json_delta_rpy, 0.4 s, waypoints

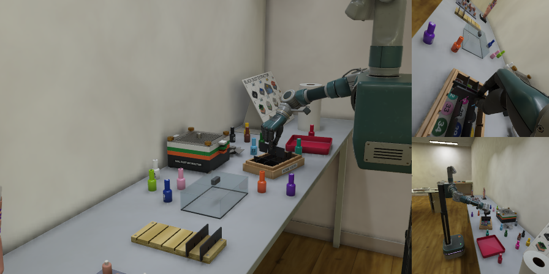R 429 -529 988, 10 7 -99, 52 85 11, 0, tips 15 38 124, 17 51 125, 7 45 63, -11 42 56, -22 42 51. Base. Camera 108 1100 1488, 34 -90 -27, -94 -35 -2

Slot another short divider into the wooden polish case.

{"arm": {"position": {"x": -0.4, "y": -0.5, "z": -11.5}, "rotation": {"roll": -0.2, "pitch": -0.2, "yaw": 0.0}, "thumb": {"thumb_x": 1.8, "thumb_y": 11.7, "thumb_z": -3.9}, "index": {"index_x": 1.8, "index_y": -11.0, "index_z": -4.3}, "middle": {"middle_x": 0.0, "middle_y": 0.1, "middle_z": 0.0}, "ring": {"ring_x": 0.3, "ring_y": -0.1, "ring_z": 0.1}, "little": {"little_x": 0.5, "little_y": 0.0, "little_z": 0.2}}, "base": {"forward": 0.4, "left": -1.0, "turn_left": 0.0}}
